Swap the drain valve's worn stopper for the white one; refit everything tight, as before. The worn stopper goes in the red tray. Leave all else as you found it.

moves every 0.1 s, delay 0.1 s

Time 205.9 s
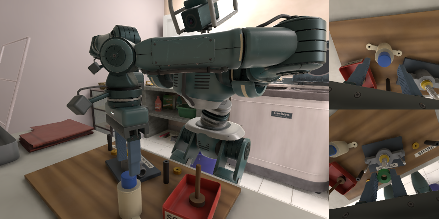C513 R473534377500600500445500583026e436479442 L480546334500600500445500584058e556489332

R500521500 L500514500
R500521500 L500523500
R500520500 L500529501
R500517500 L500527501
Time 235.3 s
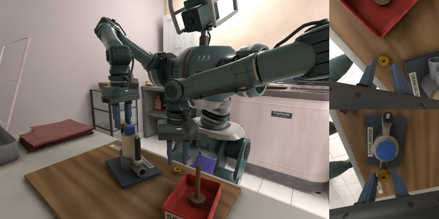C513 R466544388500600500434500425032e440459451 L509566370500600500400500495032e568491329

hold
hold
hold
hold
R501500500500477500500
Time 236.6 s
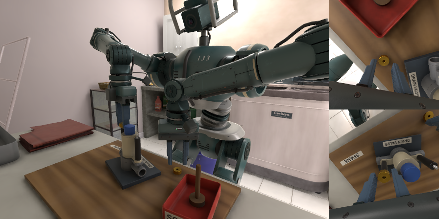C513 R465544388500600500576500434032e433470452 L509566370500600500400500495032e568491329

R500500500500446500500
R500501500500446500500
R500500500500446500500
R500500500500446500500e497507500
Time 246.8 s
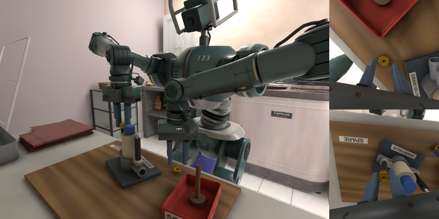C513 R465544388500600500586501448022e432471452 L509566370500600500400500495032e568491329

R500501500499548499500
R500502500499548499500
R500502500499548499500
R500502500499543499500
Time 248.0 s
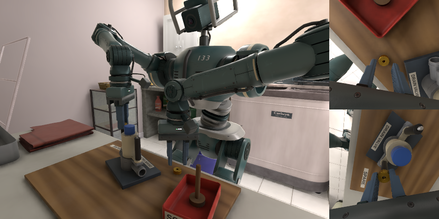C513 R466544388500600501484501401027e436465451 L509567370500600500400500495032e568492329

L500514501
L501512501
R500499500 L501509500500500500468
R500492500
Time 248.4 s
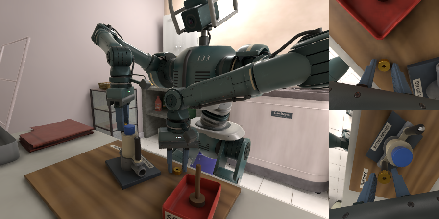C513 R466545388500600500485500401032e436465452 L509574370500600500400500494032e567495329

R500483501
R499474505 L500500500
R499468513500500500538e501484519
R498470527e498483530
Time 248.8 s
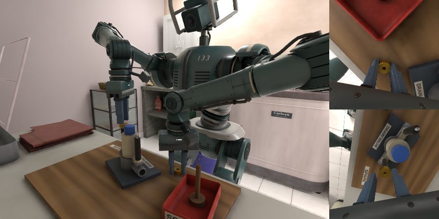C513 R465538389500600500485500401032e436462454 L509574370500600500400500494023e567495329

R497474538 L500499500
R496480544 L499492500500497500500
R496486543 L497483499500493500500
R497494533 L493474499500489500500
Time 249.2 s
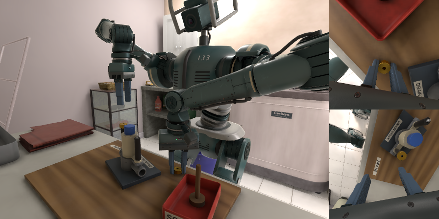C513 R464525407500600499485499401069e433456476 L509572370500600500400500490023e567494329

R498500521 L489467498500485499500
R499502510 L485464497499484499500e492480504
L481464497499483500500e490480505
L479466497500483500500e489481506
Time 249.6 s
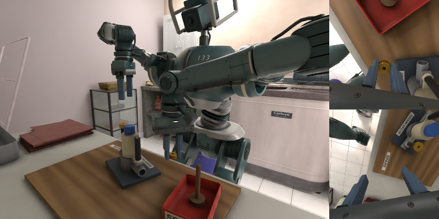C513 R463525415500600500485499401070e432457481 L504559370500600500404500471023e566488330

L478468496500483500500
R500500500 L475468496500483500500
L474469496500484500500
L473471495500484500500
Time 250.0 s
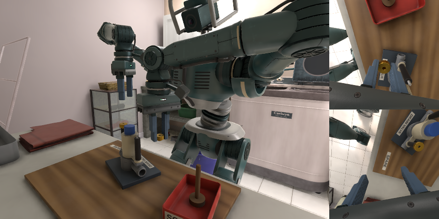C513 R463525415500600500485500401070e432457481 L493542368500600500417500444023e558479334

L473474495500484500500
L477482496500487500500
L483490497499487501500
L490496498499474500500e493491506
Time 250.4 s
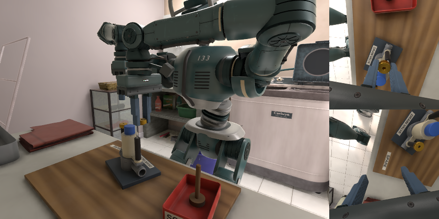C513 R463525415500600500485500401070e432457481 L482533366501600500431501427023e551475337

L497499500500460500500e498489505
L500500500500453500500
L501500500500452500500
L500500500500452500500
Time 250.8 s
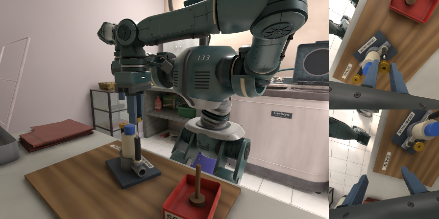C513 R463525415500600500485500401070e432457481 L481532366500600500486500401023e551471339

L500500500500452500500
L500500500500452500500e500488506
L500500500500452500500
L500500501500451499500
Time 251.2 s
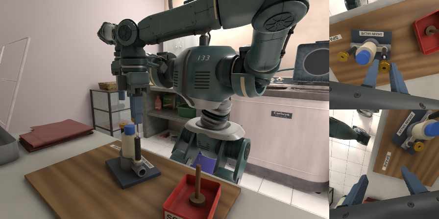C513 R463525415500600500485500401070e432457481 L480532366500600500556500417023e551466341

L501500500500451499500
L500500500499451500500
L500500500499452500500e499487509
L500500500500451500500
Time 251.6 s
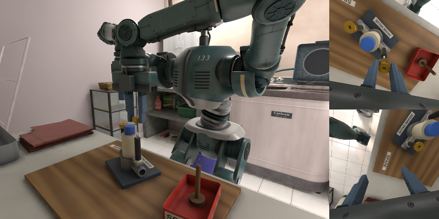C513 R463525415500600500485500401070e432457481 L480532366500600500595500468023e551463343

L500500500500451500500
L500500500500452499500
L500499501500455499500
L500500501500472500500
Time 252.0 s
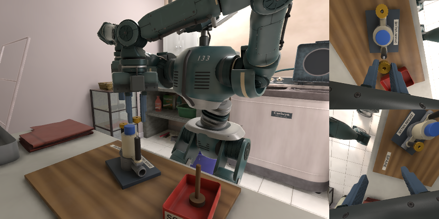C513 R463525415500600500485500401070e432457481 L481532366500600500591500541023e550458347

hold
hold
L500499499500500500500
L500501500
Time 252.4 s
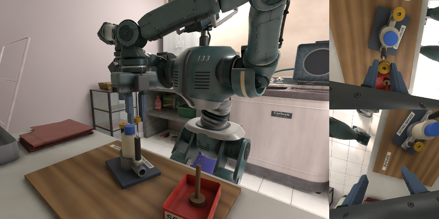C513 R463525415500600500485500401070e432457481 L481532366500600500578500562023e550456349

L500508500
L500515499
L500518499e495504499
L499516500e495503500
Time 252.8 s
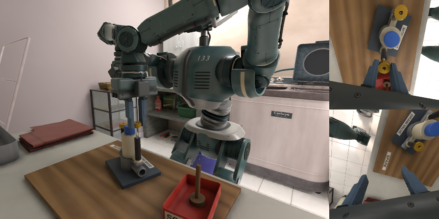C513 R463525415500600500485500401070e432457481 L480537366500600500578500562023e549457348

L500512500
L500509500
hold
L500501500
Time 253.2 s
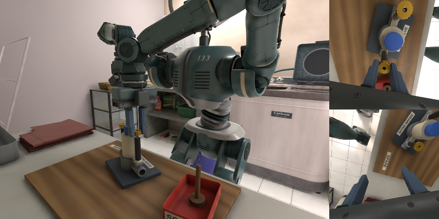C513 R463525415500600500485500401070e432457481 L480542366500600500578500562023e547459348

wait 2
L500503500
L500505500500503500500
L499504500500523500500
L499503500501543500500
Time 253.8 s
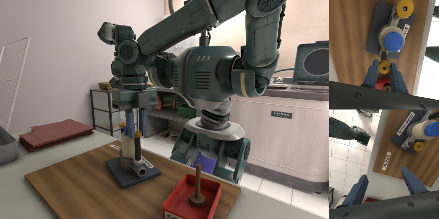C513 R463525415500600500485500401070e432457481 L480542365500600499579500561023e547459348

L499503500501552500500
L499503500501555500500
L500502500501555500500
L500502500501555500500
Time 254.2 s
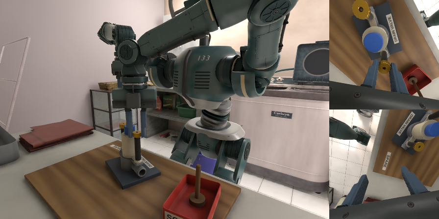C513 R464525415500600500485500401070e432457481 L480543365500600499600500493023e548465343

L500502500501554500500e502511493
L500502500501554500500
L500502500501555500500
L500502500501555500500
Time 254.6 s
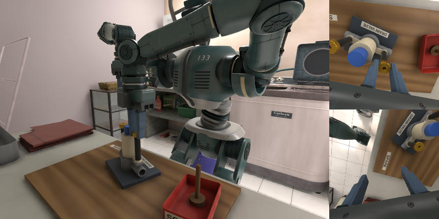C513 R463525415500600500485500401070e432457481 L480543366500600499554499416023e549471340

L500502500501555500500
L500502499501554500500e500510496
L500502499501554500500
L500502499501554500500
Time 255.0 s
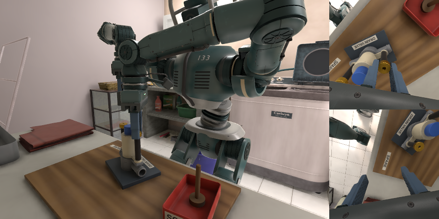C513 R463525415500600500485500401070e432457481 L480543366499600499474499403023e549476338

L500502499500555499500
L500502499500555499500
L500502499500554500500e499508498
L500502499500554500500
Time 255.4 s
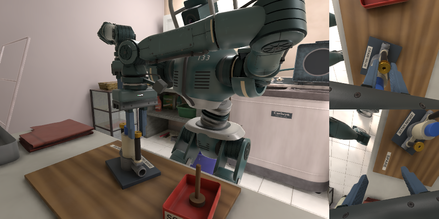C513 R463525415500600500485500401070e432457481 L480543366500600500417499445023e549479337

L499502499500555500500
L499502498500555500500
L499502498500554500500e499506499
L499502498500554500500
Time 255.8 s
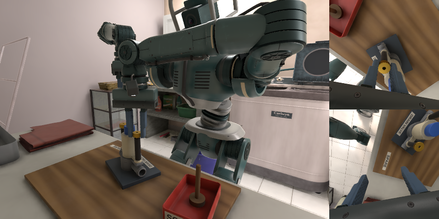C513 R463525415500600500485500401070e432457481 L481543366500600500406500534023e549483336

L499502499500554500500
L499502499500554500500
L499502499500555500500
L499502499500551500510e500504499
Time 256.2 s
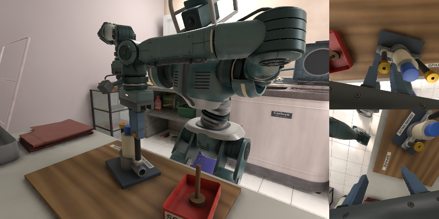C513 R463525415500600500485500401070e432457481 L481543366500600500451500587023e549485335

L499502499500532500508
hold
hold
L500500500
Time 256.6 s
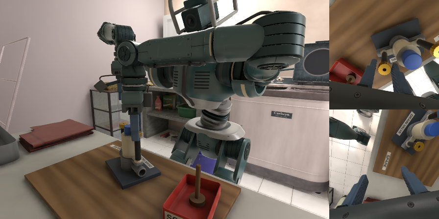C513 R463525415500600500485500401070e432457481 L480543366500600500498500600031e549487335

hold
hold
L500500500500477500500
L500500500500454500500
L500499500500447500500e501493501
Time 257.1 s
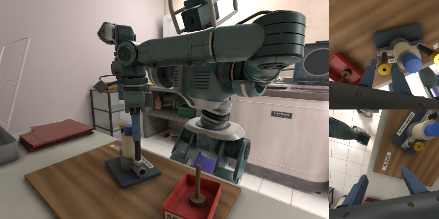C513 R463525415500600500485500401070e432457481 L480543365500600500465500594031e549486335

L500499500500447500500
L500500500500446500500
L500500500500446500500e500492502
L500499500500446500500
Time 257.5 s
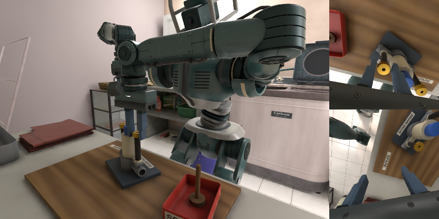C513 R463525415500600500485500401070e432457481 L480543365500600500412500547031e549484335

L501499500500446500500
L500500500500446500500
L500500500500446499500e500491503
L500500500500446499500
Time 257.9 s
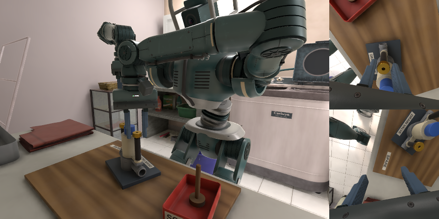C513 R463525415500600500485500401070e432457481 L480543365500600500410500457031e549480337

L500499500500446500500
L500500501500446500500e501490503
L500500500500447500500
L500499500500447500500
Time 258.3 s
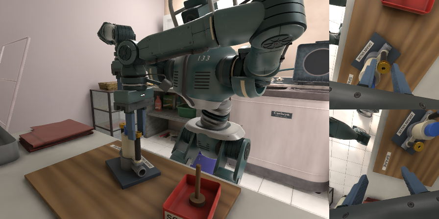C513 R463525415500600500485500401070e432457481 L480543366500600500461500408031e549477338

L501499500500446500500
L501500500500446499500e499488505
L500500501500446499500
L499500500499446500500
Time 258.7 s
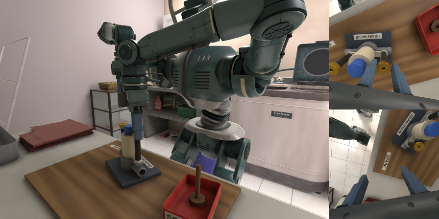C513 R463525415500600500485500401070e432457481 L480543365500600500541500409031e549472339

L500500500499446500500
L500499500500446500500
L500499500500446500500e499486508
L500500500500446499500
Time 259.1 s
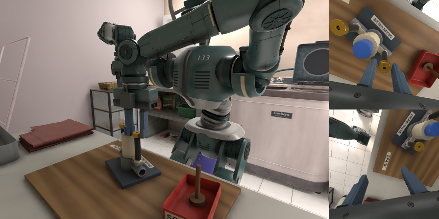C513 R463525415500600500485500401070e432457481 L480542365500600500598500479031e549466343

L500500501500447499500
L501500500500446500500
L501499500500450500500
L500499500500469500500
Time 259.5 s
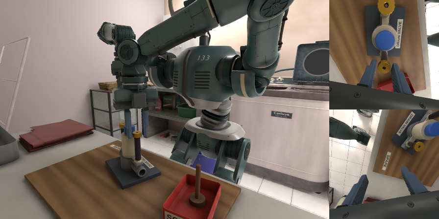C513 R463525415500600500485500401070e432457481 L481542365500600500588500548031e548462345

L499500500500489500500
hold
L500500500500500500469
hold
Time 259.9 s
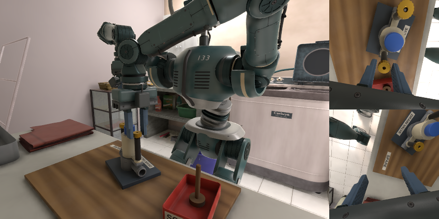C513 R463525415500600500485500401070e432457481 L480542366500600500578500563031e548460347

hold
hold
L500500500500504500500
L500500500500524500500e500503498
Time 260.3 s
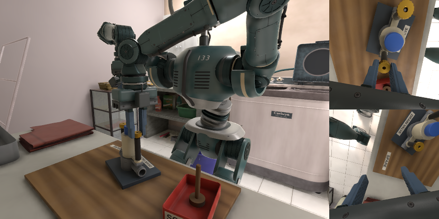C513 R463525415500600500485500401070e432457481 L480542366500600500579500561023e548460347

L500500500500544500500
L500500500500552500500
L500500500500553500500
L500500500500553500500
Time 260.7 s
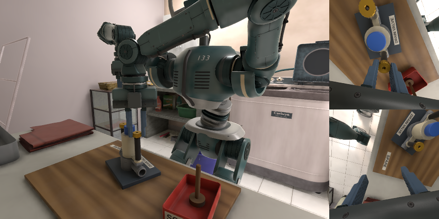C513 R463525415500600500485500401070e432457481 L480542366500600500600500503023e548463344

L500500500500554501500
L500500500501554501500
L500500500501554501500
L500500500501554501500e502509495
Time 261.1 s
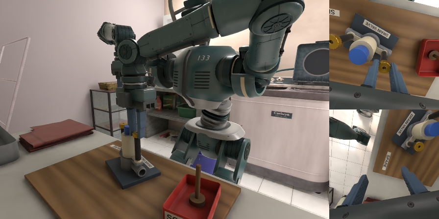C513 R463525415500600500485500401070e432457481 L481542366500600499562499421023e549471340

L500500500501554500500
L500500500501554500500
L500500500501554500500
L500500500501554500500
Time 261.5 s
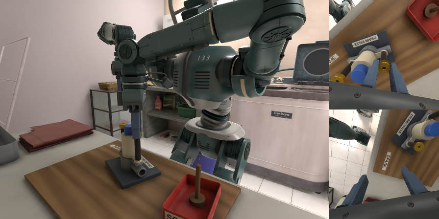C513 R463525415500600500485500401070e432457481 L481542366500600499494499400023e549474339

L500500500501554500500e502508496
L500500500501553500500
L500500500501554500500
L500500500501554500500
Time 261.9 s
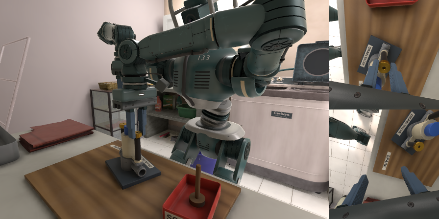C513 R463525415500600500485500401070e432457481 L481542366500600499416499445023e549479337

L500500500501554500500
L500500500501554499500e500507498
L500500500501554499500
L500500500501554499500
